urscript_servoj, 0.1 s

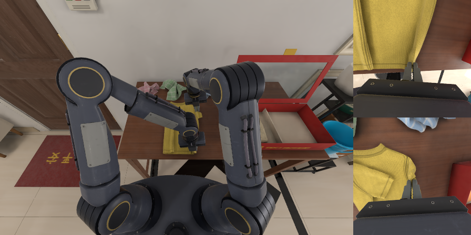R joints -36 51 -29 82 -10 60 21, 528 -117 57, 0 -21 -98, -1 -98 21, 3. L joints -24 44 27 117 -43 37 83, 300 -86 33, 0 -21 -98, 0 -98 21, 3. Torso joints 425. Base. Head 0 54. Camera 46 0 649, 58 0 -81, 0 -100 0
servoj([-0.6283, 0.8915, -0.5132, 1.4311, -0.1731, 1.0466, 0.3619]) # right
rq_move(247) # right
servoj([-0.4124, 0.7689, 0.4778, 2.0352, -0.7547, 0.6394, 1.4540]) # left
rq_move(247) # left
set_torso([0.425])
set_base([0.000, 0.000, 0.0000])
set_head([0.0011, 0.9479])

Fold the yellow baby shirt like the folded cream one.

servoj([-0.7239, 0.9724, -0.5414, 1.3391, -0.2103, 1.1611, 0.4538]) # right
rq_move(253) # right
servoj([-0.3016, 0.7127, 0.5109, 2.1191, -0.7522, 0.5165, 1.3930]) # left
rq_move(252) # left
set_head([0.0025, 0.9485])
